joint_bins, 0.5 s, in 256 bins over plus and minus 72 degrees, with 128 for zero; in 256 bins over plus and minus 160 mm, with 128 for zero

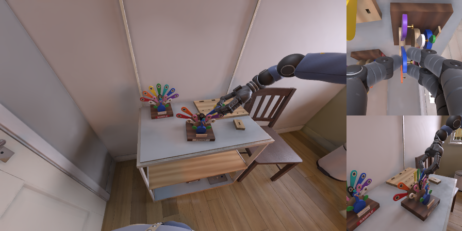R joints 118 55 -121 109 -38 45 -26, 705 -173 923, -16 71 -68, -99 -14 8, 6, tips 0 -15 176, 15 12 178, -15 14 178. Torso joints 511. Base. Camera 139 6 1335, 74 12 -66, 15 -99 -1

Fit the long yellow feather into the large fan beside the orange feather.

132 129 128 126 123 131 130 24 128 125 128 128 131 128 128 129 128 128 128 128 128
